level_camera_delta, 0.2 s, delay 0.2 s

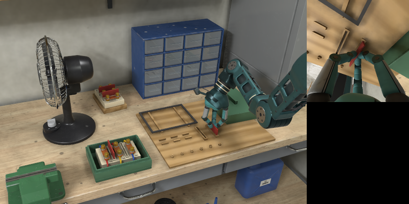R 256 788 1107, 0 100 0, 93 0 38, 0, tips 0 -11 152, 6 3 152, -6 3 151. Base. Camera 833, 1 53 85, 100 -2 0

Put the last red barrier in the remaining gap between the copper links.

R500480500500500500517t500522487i478486482m522486482 B500500500
